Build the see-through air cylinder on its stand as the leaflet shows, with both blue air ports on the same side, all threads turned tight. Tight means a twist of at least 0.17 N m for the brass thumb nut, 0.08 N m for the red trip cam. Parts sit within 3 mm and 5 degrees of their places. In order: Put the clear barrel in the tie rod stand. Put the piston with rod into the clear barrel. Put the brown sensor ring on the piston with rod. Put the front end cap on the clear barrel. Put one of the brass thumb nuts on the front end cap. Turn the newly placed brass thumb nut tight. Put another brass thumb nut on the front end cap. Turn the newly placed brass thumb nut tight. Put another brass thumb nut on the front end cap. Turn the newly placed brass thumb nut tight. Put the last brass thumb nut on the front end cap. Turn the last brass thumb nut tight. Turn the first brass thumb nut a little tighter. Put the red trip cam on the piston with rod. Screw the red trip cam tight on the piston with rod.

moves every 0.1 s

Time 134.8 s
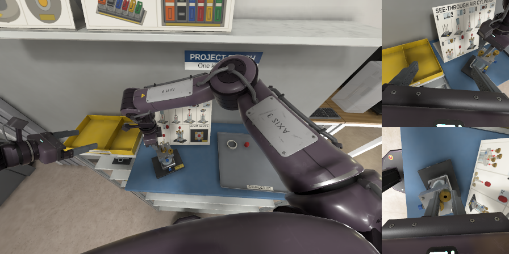C550 R459636333501600500494500600023e525539311 L402601321543557570585500448110e375552196

R501499499500554501500
R501499499501555500500e500509501
R501499499501555500500e495501498
R501499499501555500500e496499498
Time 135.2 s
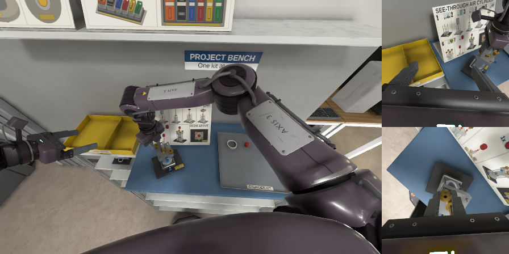C550 R459636333500600500570500572023e526543312 L402601321543557570585500448110e375552196

R501499499501555500500e498501499
R501499499501554501500e497501499
R501499499500554500500e496499498
R501499499500555500500e497503499
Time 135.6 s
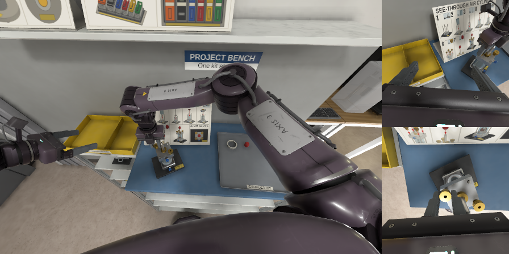C550 R459636333500600500600500497023e526543312 L401601321543557570585500448110e375552196

R501499499501555500500e498501499
R501499499501555500500e496499498
R501500499500555501500e497501499
R501500499500554501500e497501499
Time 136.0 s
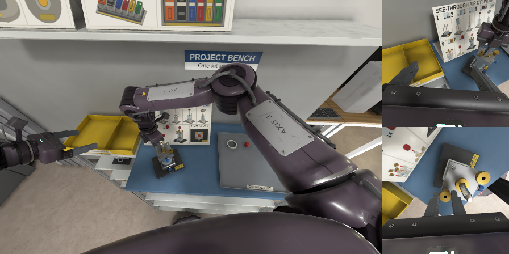C550 R459636333500600500564500423023e526543312 L402601321543557570585500448110e375552196

R501500499501554500500e498501499
R501500499501555500500e498501499
R501500499500555501500e497501499
R501500499500555501500e499503500
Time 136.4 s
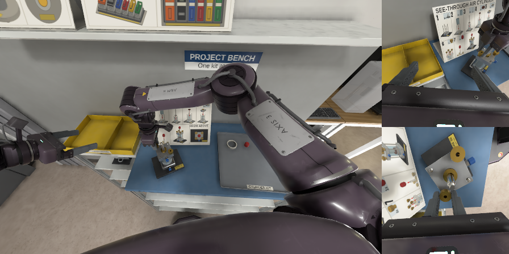C550 R459636333500600500486500401023e526543312 L401601321543557570585500448110e375552196

R501500499501555500500e497503499
R501500499501555500500e498501499
R501500499500554501500
R501500499500550501510
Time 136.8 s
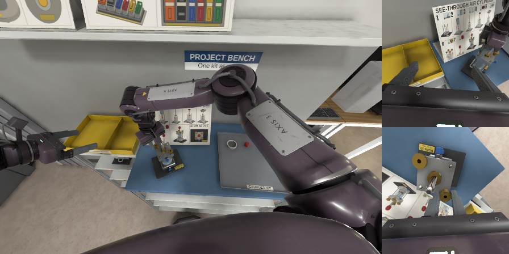C550 R459636333500600500417500444023e526544313 L401601321543557570585500448110e375552196

R501499499500532500507
hold
hold
R502500498500496500500
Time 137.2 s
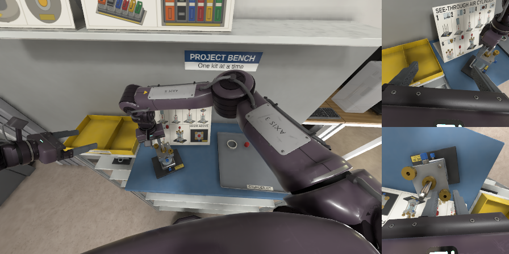C550 R458636333501600500405501469030e527547313 L402601321543557570585500448110e375552196

R502500498500477500500e497493498
R502499499500456500500
R501498500500447500500
R501499499500446500500e494486495
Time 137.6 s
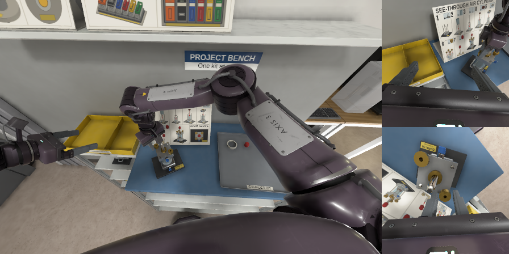C550 R458636333501600500435500424030e526543312 L402601321543557570585500448110e375552196

R502499499500445500500
R502499499500445500500
R502499499500446500500e493485493
R502499499500446500500
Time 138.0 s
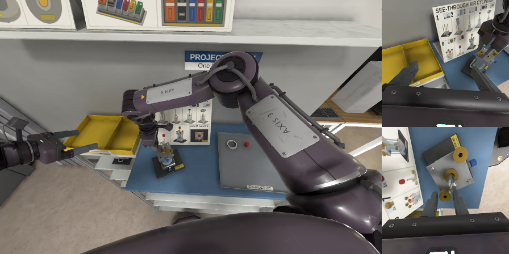C550 R459636333500600500513500401030e524536310 L402601321543557570585500448110e375552196

R501499499500445500500e495495496
R501499499500445500500e497502499
R502499499500446500500e497504500
R502499500500446500500e497504500
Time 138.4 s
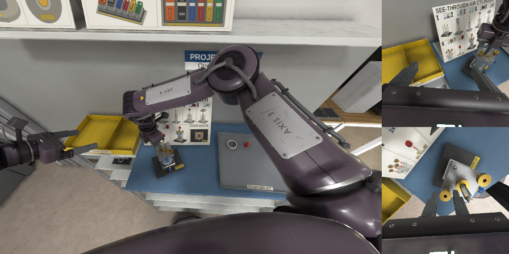C550 R459636333500600500583500444030e524534309 L402601321543557570585500448110e375552196

R502500499500445500500e497502499
R502500499500445500500e496500498
R501499499500446500500e496500498
R501498499500446500500e497501499
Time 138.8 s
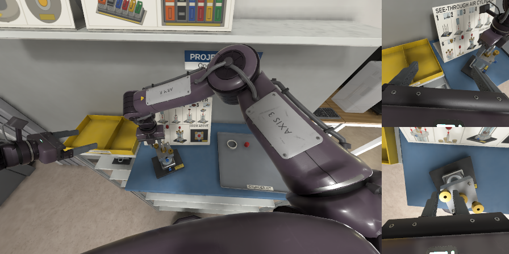C550 R459636333500600500597500523030e523533309 L402601321543557570585500448110e375552196

R501499499500445500500e496503499
R501500499500445500500e498504500
R502500499500445500500e498503500
R502499499500445500500e497501499
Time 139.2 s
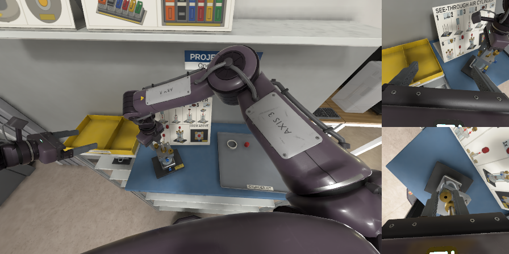C550 R459636333500600500548500588030e524534309 L402601321543557570585500448110e375552196

R502499499500446500500e497501499
R501499499500446500500e495501498
R501499499500445500500e497502499
R502499499500445500470e497502499
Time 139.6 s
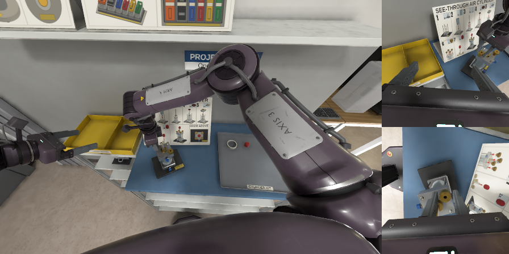C550 R458636333500600501467499594030e523533309 L402601321543557570585500448110e375552196

R502499499500446500500e497501499
R502499499500449500500
R502499498500468500500
R501499499500489499500
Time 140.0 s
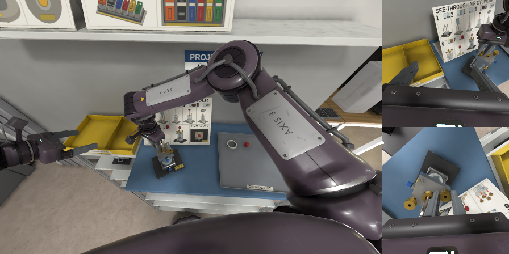C550 R459636333500600500414500552023e523531308 L402601321543557570585500448110e375552196

hold
hold
hold
hold
R501499499500524501500
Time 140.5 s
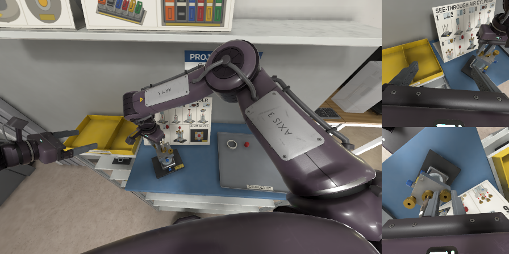C550 R458636333500600500414500550023e522531308 L402601321543557570585500448110e375552196

R501499499500547501500
R501499499500554500500
R501499499500554501500
R501499499501555501500
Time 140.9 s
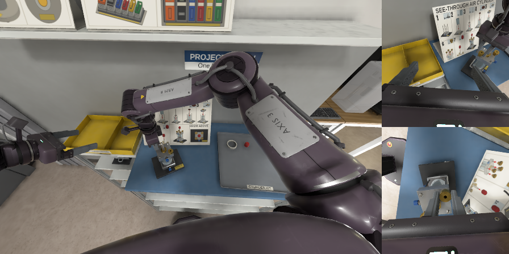C550 R459636333500600500473500596023e525538310 L402601321543557570585500448110e375552196

R501499499501555500500
R501499499500554500500
R501499499500554501500e499509501
R501500499501555501500e498500499
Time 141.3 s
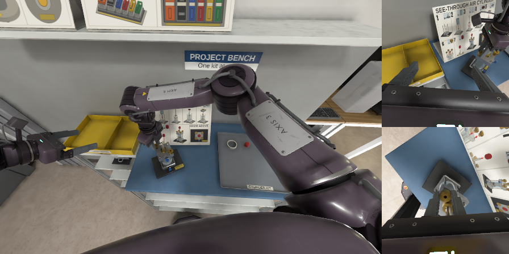C550 R459636333500600500553500585023e526543312 L402601321543557570585500448110e375552195

R501500499501555500500
R501500498500555500500e497503499
R501500498500554501500e496497498
R501500498500554500500e496498498
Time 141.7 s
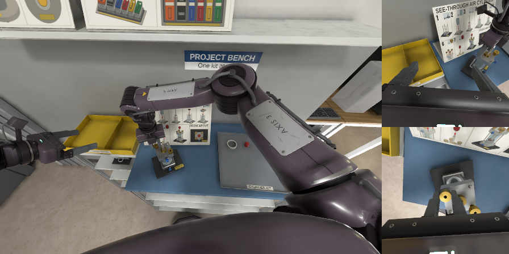C550 R459636333500600500599500517023e526542312 L401601321543557570585500448110e375552196

R501500498500555500500e499504500
R501500498501555500500e497503499
R501500498501554500500e498501499
R501500498500555501500e499503500
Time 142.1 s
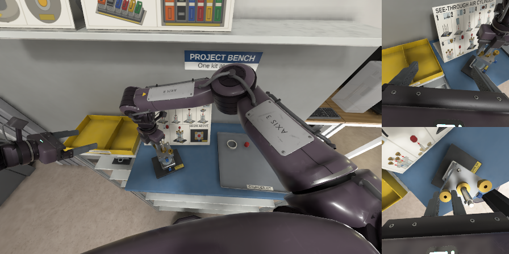C550 R459636333501600501579500439023e526543312 L401601321543557570585500448110e375552196

R501500498500555501500e497502499
R501500499500555501500e498500499
R501500499500555501500e497501499
R501500499500554500500e497502499
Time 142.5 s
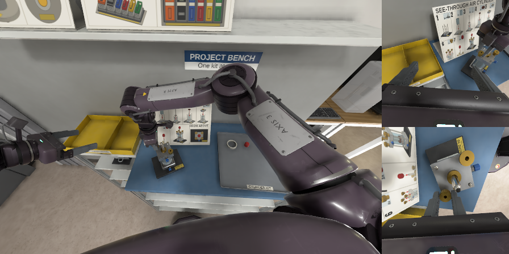C550 R459636333500600500507500400023e526543312 L401601321543557570585500448110e375552196

R501500499501554500500e497503499
R501500499501555500500e498502499
R501500499500555501500e497502499
R501500499500555501500
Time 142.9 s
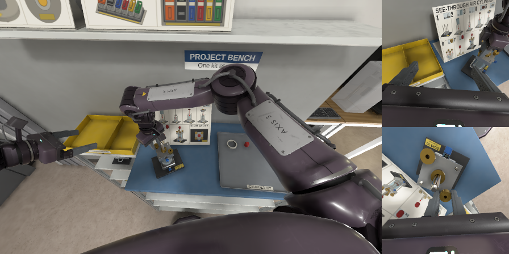C550 R459636333501600500431500428023e526543312 L401601321543557570585500448110e375552196

R501500499501551501510
R501500499500531501507
R501500499500511500500
R501500499500502500500
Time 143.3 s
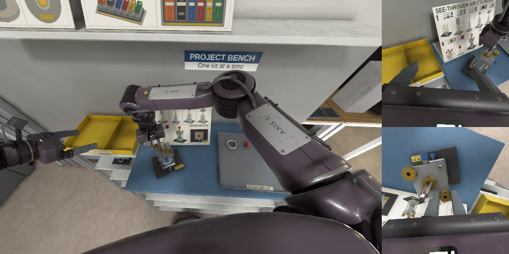C550 R458636333501600500405501469025e526547313 L401601321543557570585500448110e375552196

hold
hold
R502499499500496500500e496496498
R502499499500477500500e495491497
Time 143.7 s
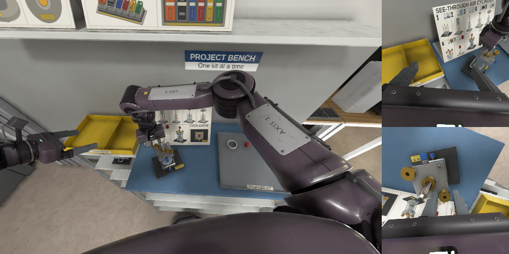C550 R459636333501600500406501467030e527546313 L402601321543557570585500448110e375552196

R501498499500456500500
R502498499500447500500
R502499499500445500500
R501499499500445500500e493485494
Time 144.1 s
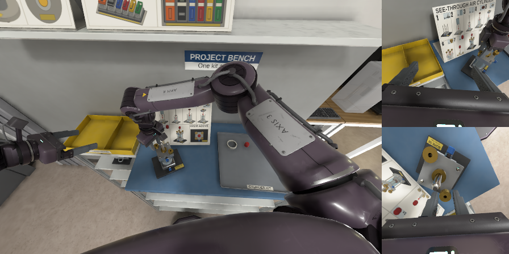C550 R459636333500600500453500412030e526541312 L402601321543557570585500448110e375552196

R501499499500446500500
R502499499500446500500
R502499499500445500500
R502499499500445500500e495494496
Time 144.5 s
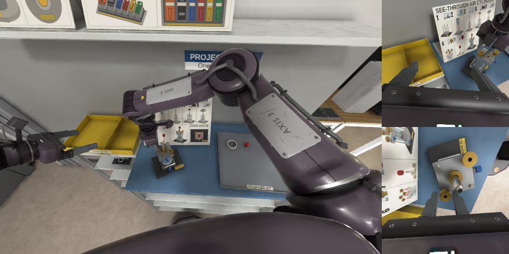C550 R459636333500600500534500406030e524534309 L402601321543557570585500448110e375552196

R501499499500446500500e496500498
R501499499500446500500e497502499
R501499499500445500500e497502499
R502499499500445500500e497501499
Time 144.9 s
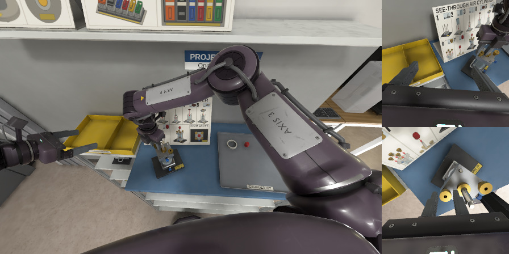C550 R458636333500600500593500462030e524534309 L402601321543557570585500448110e375552196

R502499499500446500500e497501499
R501499499500446500500e497502499
R501499499500445500500e497502499
R501499499500445500500e497501499
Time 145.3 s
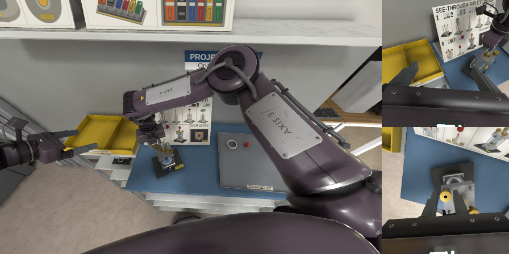C550 R458636333500600500590500543030e523534309 L402601321543557570585500448110e375552196

R502499499500445500500e497501499
R502499499500446500500e497502499
R502499499500446500500e497501499
R501499499500445500500e497502499
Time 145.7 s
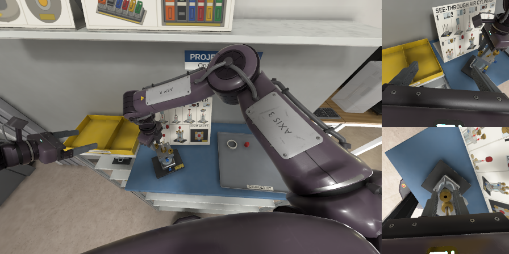C550 R459636333500600500529500596030e523533309 L402601321543557570585500448110e375552196

R501499499500445500500e497502499
R501499499500445500500e497502499
R502499499500445500470e497503500
R502500499500446500500e497504500
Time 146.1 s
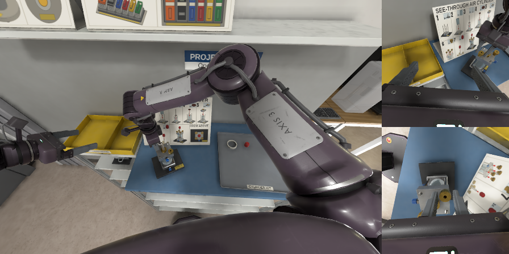C550 R459636333500600500448500585030e524533309 L402601321543557570585500448110e375552196

R502499499500450500500
R502499499500468500500e494499497
hold
hold
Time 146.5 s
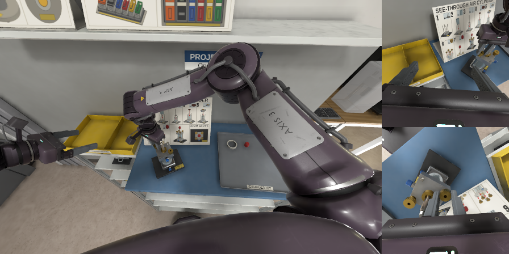C550 R459636333500600500414500551023e523533309 L402601321543557570585500448110e375552196

hold
R501499499500500500500
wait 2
R501500498500523500500
R501500498500547500500
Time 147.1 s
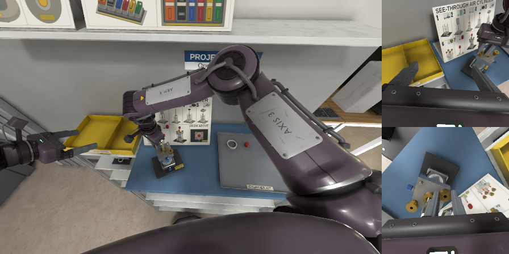C550 R459636333501600501428500570023e523534309 L402601321543557570585500448110e375552196

R501500498500555501500
R501500499500555501500
R501500499500555501500
R501500499500555501500
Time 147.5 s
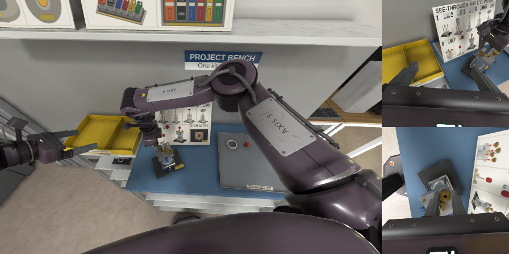C550 R459636333500600500504500600023e526541312 L402601321543557570585500448110e375552196

R501500499500555501500e499509501
R501500499500555501500
R501500499500555500500e496505499
R501500499500555500500e496498498
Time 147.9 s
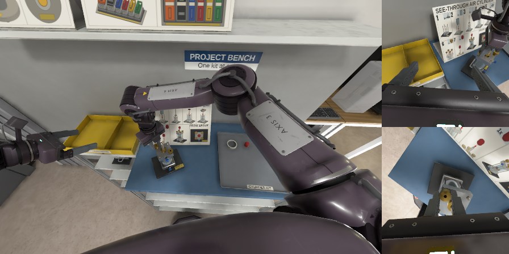C550 R459636333500600500577500564023e526544312 L401601321543557570585500448110e375552196

R501500499501555500500e496498498
R501500499501554500500e497503499
R501500499500554500500e497503499
R501500499500555501500e497501499
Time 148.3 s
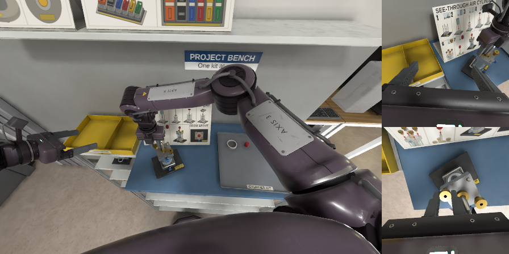C550 R459636333500600500599500486023e526543312 L401601321543557570585500448110e375552196

R501500499501555500500e498501499
R501500499501555500500e498501499
R501500499500555501500e497501499
R501500499500555501500e497501499
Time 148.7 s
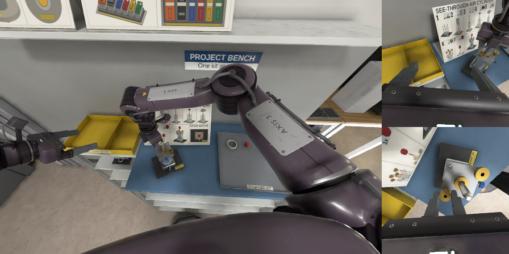C550 R459636333500600500556500417023e526543312 L402601321543557570585500448110e375552196

R501500499501554500500e498501499
R501500499501554500500e497503499
R501500499500555500500e498501499
R501500499500555501500e498500499
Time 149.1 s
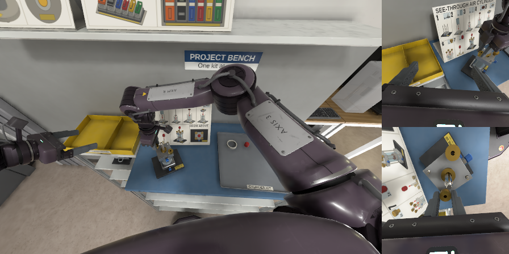C550 R458636333501600500476500403023e526543312 L402601321543557570585500448110e375552196

R501500499500555501500e497501499
R501500499500555500500
R501500499500555500500e500509501
R501500499501551501510
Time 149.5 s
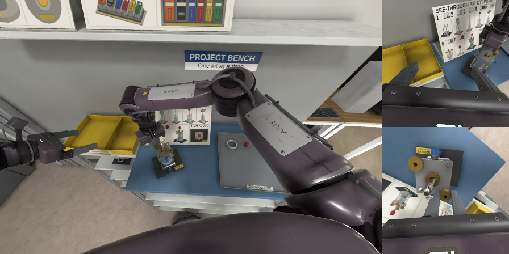C550 R458636333501600500412501452023e526545312 L401601321543557570585500448110e375552196

R501500498501531501507
R501500498500511500500
hold
R502499499500496500500
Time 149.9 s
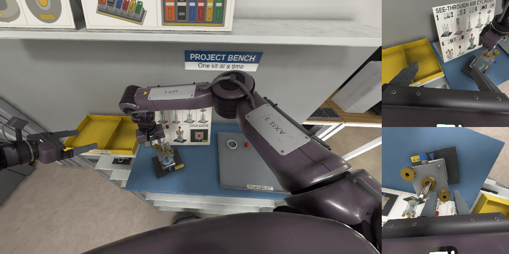C550 R458636333501600500405501469030e527547313 L402601321543557570585500448110e375552196

R502499499500476500500
R502499500500456500500
R502499499499447500500
R502499499500445500500e493485495
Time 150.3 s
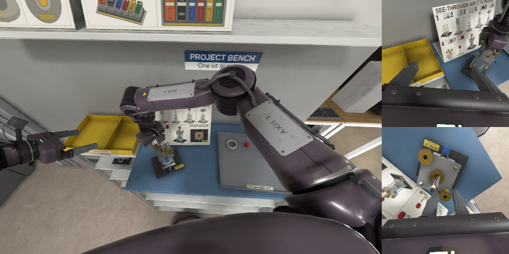C550 R459636333501600500444500417030e526544312 L402601321543557570585500448110e375552196

R501499499500445500500
R501499499500446500500
R502499499500446500500
R502499499500445500500e492484492
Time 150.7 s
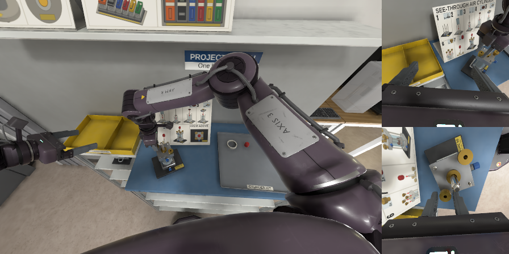C550 R459636333500600500524500403030e525537310 L402601321543557570585500448110e375552196

R501499499500445500500e493490494
R502499498500446500500e496499498
R502499499499446500500e498503500
R502499500500445500500e497501499
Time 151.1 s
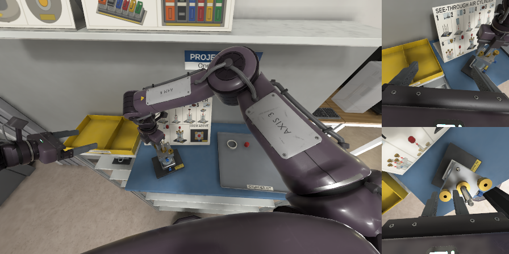C550 R459636333500600500588500452030e524534309 L402601321543557570585500448110e375552196

R501499499500445500500e497502499
R501499499500446500500e497502499
R501499499500446500500e497502499
R502499499500445500500e497501499
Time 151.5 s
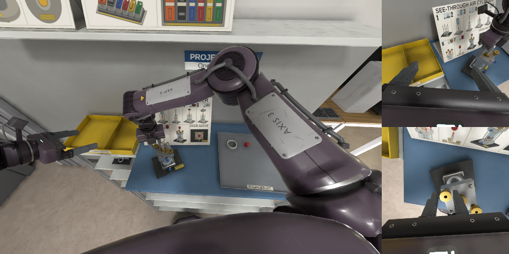C550 R459636333500600500594500533030e523534309 L402601321543557570585500448110e375552196

R502500499500445500500e497502499
R502500499500445500500e497502499
R501499499500445500500e497500498
R501498499500446500500e497501499
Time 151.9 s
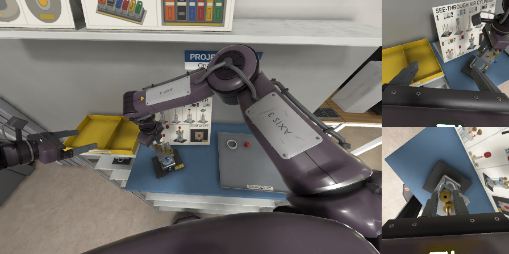C550 R459636333500600500538500592030e523533309 L402601321543557570585500448110e375552196

R501499499500446500500e497504500
R501499499500445500500e497502499
R502500499500445500500e497502499
R502499499500445500470e497501499
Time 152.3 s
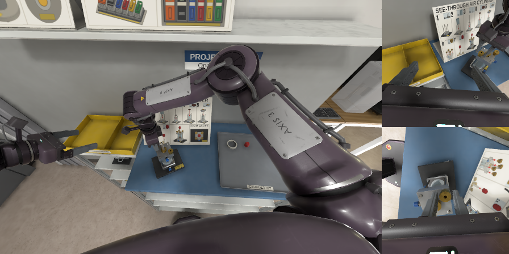C550 R459636333500600501457500590030e523534309 L402601321543557570585500448110e375552196

R502499499499445500500e496500498
R501499499500449500500
R501499499500469500500
hold
